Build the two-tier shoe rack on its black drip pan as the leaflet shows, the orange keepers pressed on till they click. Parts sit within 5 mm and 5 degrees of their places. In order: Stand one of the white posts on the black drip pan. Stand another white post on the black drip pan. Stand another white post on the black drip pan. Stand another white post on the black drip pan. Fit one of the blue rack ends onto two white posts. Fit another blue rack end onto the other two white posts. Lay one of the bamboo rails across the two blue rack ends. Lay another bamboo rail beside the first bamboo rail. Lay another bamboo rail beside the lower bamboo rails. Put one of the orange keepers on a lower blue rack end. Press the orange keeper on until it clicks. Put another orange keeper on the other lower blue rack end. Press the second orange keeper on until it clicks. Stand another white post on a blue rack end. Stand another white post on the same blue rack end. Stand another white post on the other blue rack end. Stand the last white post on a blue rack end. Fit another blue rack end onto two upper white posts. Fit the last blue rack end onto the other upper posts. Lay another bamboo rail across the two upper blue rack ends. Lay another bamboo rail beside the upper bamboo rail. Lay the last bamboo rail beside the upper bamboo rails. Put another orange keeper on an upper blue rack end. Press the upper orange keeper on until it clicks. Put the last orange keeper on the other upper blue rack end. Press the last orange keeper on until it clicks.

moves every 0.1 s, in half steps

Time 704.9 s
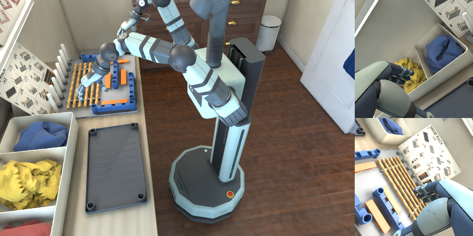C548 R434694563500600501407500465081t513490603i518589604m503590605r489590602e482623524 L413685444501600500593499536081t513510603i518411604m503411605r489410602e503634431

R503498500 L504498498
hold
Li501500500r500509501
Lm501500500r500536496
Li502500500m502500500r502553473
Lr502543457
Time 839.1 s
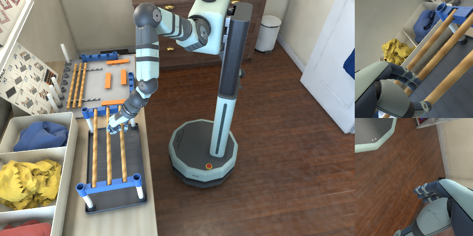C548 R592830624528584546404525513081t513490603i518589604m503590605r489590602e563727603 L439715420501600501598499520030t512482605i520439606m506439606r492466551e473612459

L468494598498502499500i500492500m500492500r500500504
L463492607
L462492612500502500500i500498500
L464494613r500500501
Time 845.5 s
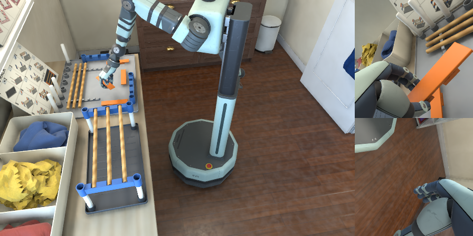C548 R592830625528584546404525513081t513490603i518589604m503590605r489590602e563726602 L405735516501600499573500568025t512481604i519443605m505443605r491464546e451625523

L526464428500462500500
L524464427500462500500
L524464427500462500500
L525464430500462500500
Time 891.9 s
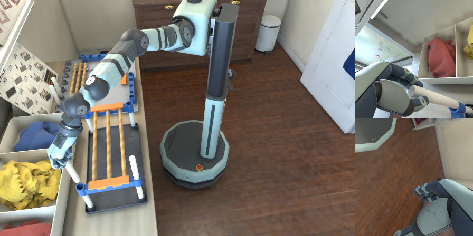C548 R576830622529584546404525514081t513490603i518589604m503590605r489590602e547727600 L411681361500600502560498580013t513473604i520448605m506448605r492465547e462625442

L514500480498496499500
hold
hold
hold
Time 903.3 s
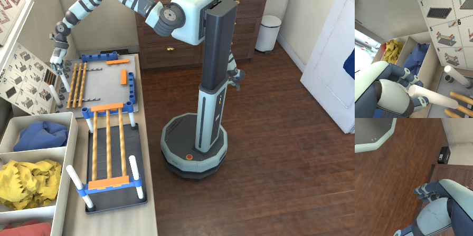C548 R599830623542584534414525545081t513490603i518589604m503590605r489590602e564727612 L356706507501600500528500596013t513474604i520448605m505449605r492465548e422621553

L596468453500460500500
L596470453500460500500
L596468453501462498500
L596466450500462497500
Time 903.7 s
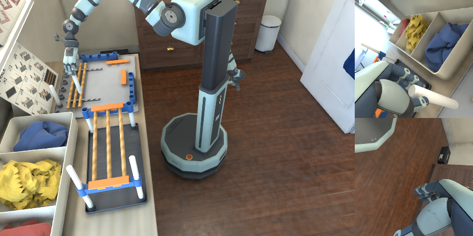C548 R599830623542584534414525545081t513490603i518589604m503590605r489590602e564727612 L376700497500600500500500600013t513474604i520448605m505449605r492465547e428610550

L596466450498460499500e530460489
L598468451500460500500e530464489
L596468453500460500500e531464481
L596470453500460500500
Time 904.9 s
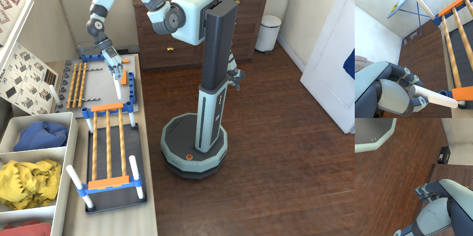C548 R599830623542584534414525545081t513490603i518589604m503590605r489590602e564727612 L435681468500600501425500567013t512474605i520448605m505449605r491464547e447591535

L568492468500474500500e494504495
L546500479498482499500
L523504491498490499500
L508500496
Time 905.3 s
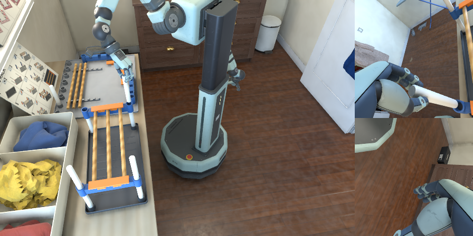C548 R599830623542584534414525545081t513490603i518589604m503590605r489590602e564727612 L443681464500600500418500558013t512474605i520448605m505449605r491464547e447591533

hold
hold
hold
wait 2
L499500502
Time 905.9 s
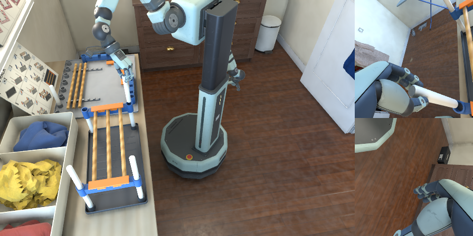C548 R599830623542584534414525545081t513490603i518589604m503590605r489590602e564727612 L443681464501600500418501558013t512474605i520448605m505449605r491464547e447591533

hold
hold
hold
L501500506
L499502507
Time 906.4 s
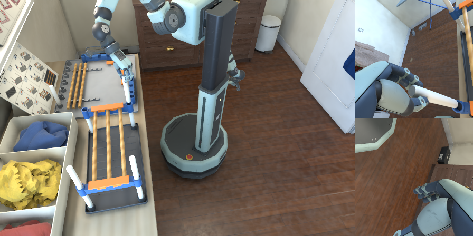C548 R599830623542584534414525545081t513490603i518589604m503590605r489590602e564727612 L443681464501600500418501558013t512474605i520448605m505449605r491464547e446591533

L498504506
L499508504
L500520503
L500532503
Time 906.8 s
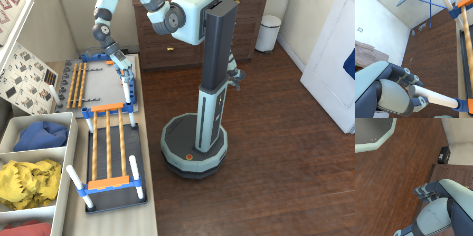C548 R599830623542584534414525545081t513490603i518589604m503590605r489590602e564727612 L442683465501600500418501558013t512474605i520448605m505449605r491464547e446592533

L502536501
L502534501
L502520501
hold
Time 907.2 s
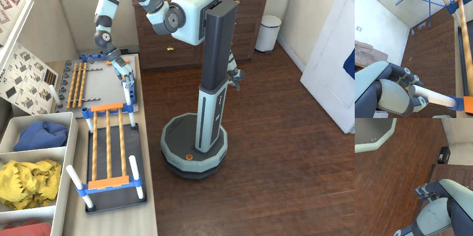C548 R599830622542584534414525545081t513490603i518589604m503590605r489590602e564727612 L442691465501600500418501558013t512474605i520448605m505449605r491464547e443594529

L502498501
hold
Lt500491498i499504499m500504499
Lt500497499i500501499m500501499
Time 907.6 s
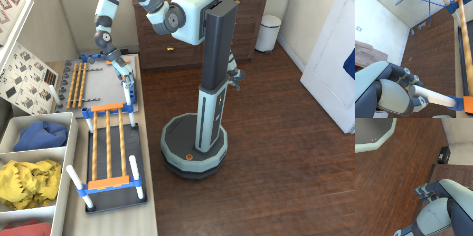C548 R599830623542584534414525545081t513490603i518589604m503590605r489590602e564727612 L442691465501600500418501558014t512474605i520448605m505449605r491464547e443594529

L502496501t500501500i500499500m500500499
L502494501m500499500
L502492501i500499500
L502480501t500501500i500499500m500499500
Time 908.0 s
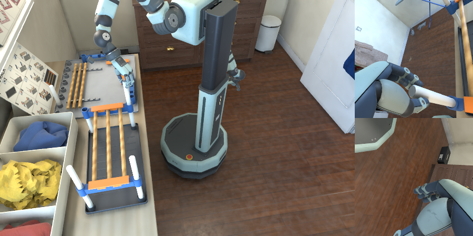C548 R599830623542584534414525545081t513490603i518589604m503590605r489590602e564727612 L442690465501600500418501558017t512476605i520446605m505447605r491464547e443594530

L502466501t500503500i500497500m500497500
L496456505500502500500t500507500i500494500m500493500r500501502
L485454508500506500500t500509500i500491500m500490500r500501504
L464466515500516500500i500492500m500491500r500501504
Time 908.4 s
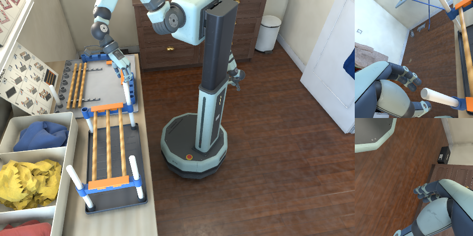C548 R599830623542584534414525545081t513490603i518589604m503590605r489590602e564727612 L441682466500600500419501559029t512482605i520440605m505440605r491465549e446592534

L442482522500526500500r500501504
L423502530500534500500r501501504
L414520532500536500500
L409532534500538500500r500501502
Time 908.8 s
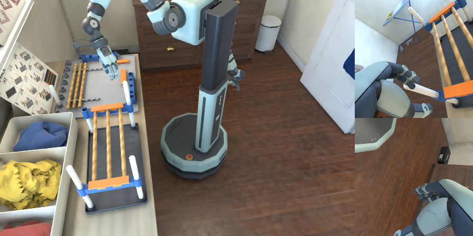C548 R599830623542584534414525545081t513490603i518589604m503590605r489590602e564727612 L424683472501600500437501577038t512485605i520435605m505435605r492466554e444593540

L409536534500538500500
L412536534500540500500r500500501
L412536534502540501500
L412536534502538501500
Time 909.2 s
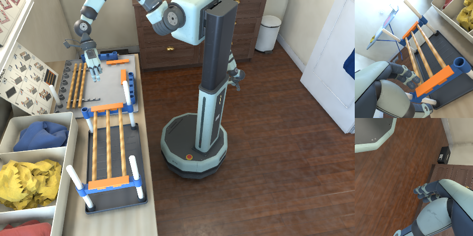C548 R599830623542584534414525545081t513490603i518589604m503590605r489590602e564727612 L405691478501600500461500592038t512486605i520435605m505435605r492466555e437599543

L411536533500538503500
L411534533499538502500
L411534535500540500500
L412536534500538500500
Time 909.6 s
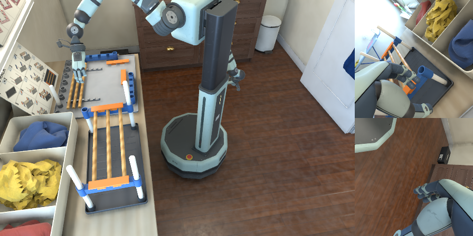C548 R599830623542584534414525545081t513490603i518589604m503590605r489590602e564727612 L388697484501600500484501599038t512486605i520435605m505435605r492466556e430606546

L414536532502538501500
L412534531502538501500
L412534531500540503500
L412536534499540502500
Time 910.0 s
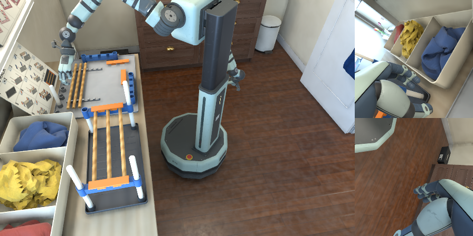C548 R599830623542584534414525545081t513490603i518589604m503590605r489590602e564727612 L369705491501600500512500599038t512486605i520435605m505435605r492466556e423615547

L412534534499538502500
L414534532500538500500
L414534532502538501500
L418534530502536501500
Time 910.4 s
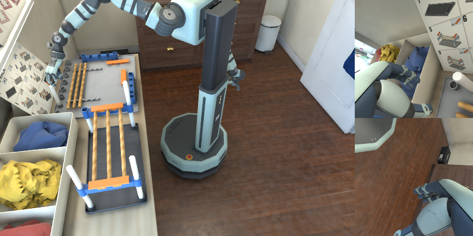C548 R599830623542584534414525545081t513490603i518589604m503590605r489590602e564727612 L348714498501600500541500591038t512486605i520435605m505435605r492466556e417626546

L425530528502534501500
L442522522500528503500
L460514517500520503500
L481506510
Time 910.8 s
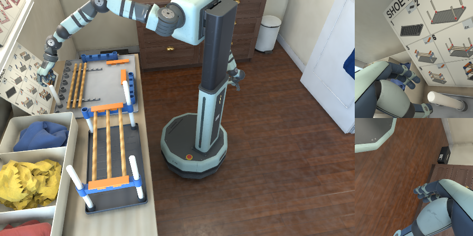C548 R598830623542584534414525545081t513490603i518589604m503590605r489590602e564727612 L337719502501600500557500582038t512486605i520435605m505435605r492466556e413636543

L496500502500502500500
hold
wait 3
L504498501
hold
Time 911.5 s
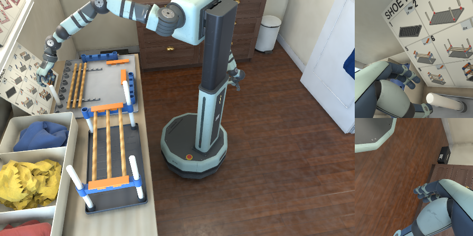C548 R599830623542584534414525545081t513490603i518589604m503590605r489590602e564727612 L336719502501600500557500582038t512486605i520435605m505435605r492466556e413637543

L504496501
hold
hold
hold
L503508500t501495500i500503500m501504500
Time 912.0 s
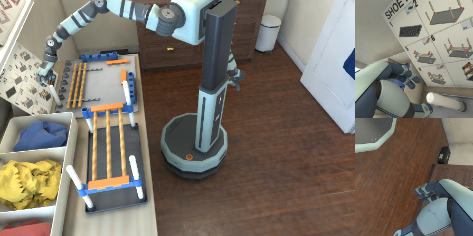C548 R599830623542584534414525545081t513490603i518589604m503590605r489590602e564727612 L337719502501600500557500582038t512486605i520435605m505435605r492466556e413637543

L503522500t501494500i500505500m501505500
L504536501t500494500m500505500
L504542501t500495500i500505500m500505500
L504538501t500495500i500505500m500505500
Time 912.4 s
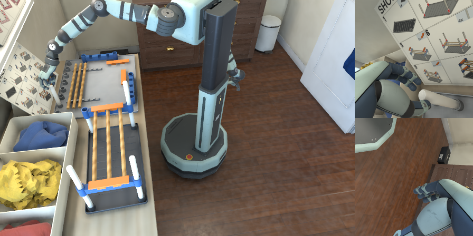C548 R599830623542584534414525545081t513490603i518589604m503590605r489590602e564727612 L337725502501600500557500582026t513479605i520440605m505441605r492466556e412641543

L503528500t500495500i500505500m500505500
L503514500t500495500i500505500m500505500
Lt500495500i500505500m500505500
Lt500498500i500505500m500506500
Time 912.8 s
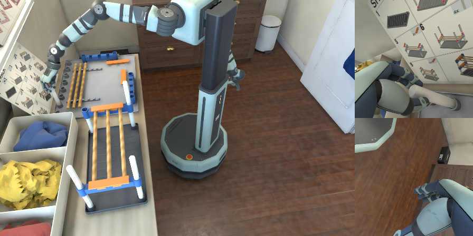C548 R599830623542584534414525545081t513490603i518589604m503590605r489590602e564727612 L337730502501600500557500582016t513475605i520446605m505447606r492466556e411645542

Lt500496499i499501500m500501499
Lt501491497i499502499m500502498r500500499
Lt501486495i499504498m500504497r500500497
Lm499506498
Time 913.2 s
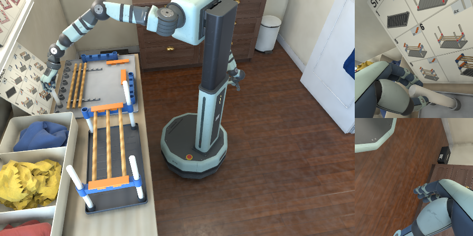C548 R599830623542584534414525545081t513490603i518589604m503590605r489590602e564727612 L337730502501600500557500582014t513473604i520446605m506447605r492466554e411645542

Li499507498r500500498
L503494503r500500498
L502474501r500500498
L503450500r500500498
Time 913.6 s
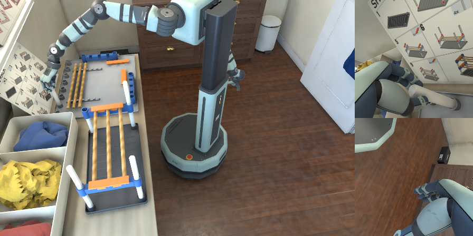C548 R599830623542584534414525545081t513490603i518589604m503590605r489590602e564727612 L337728502501600500557500582013t513473604i520447605m505448605r492466551e412643542

L504430498e512454510
L509424495r500500498
L527426480
L545436465
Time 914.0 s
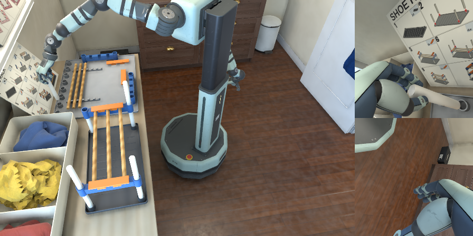C548 R599830623542584534414525545081t513490603i518589604m503590605r489590602e564726612 L339714501501600500557500582013t513473604i520447605m505448605r492466549e414632544

L561442449r500499498
L572444438
L579446433
L580446434
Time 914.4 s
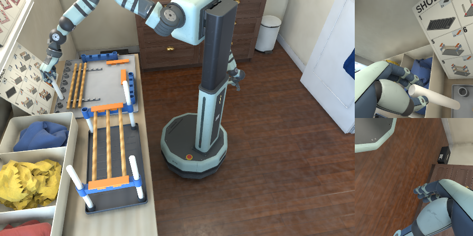C548 R599830623542584534414525545081t513490603i518589604m503590605r489590602e564726612 L350704490501600500557500582013t513473604i520447605m505448605r492465547e421618541

L579446436t500489497r500499499
L579448436e535450482
L578448434
L578448434500502500500
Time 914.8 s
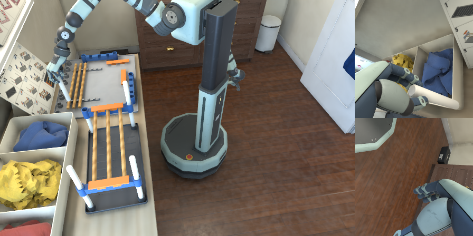C548 R599830623542584534414525545081t513490603i518589604m503590605r489590602e564727612 L366693477501600500557499582013t512473604i520447605m505448605r492464547e428606537

L578446434
L580448434
L579456436
L573468441
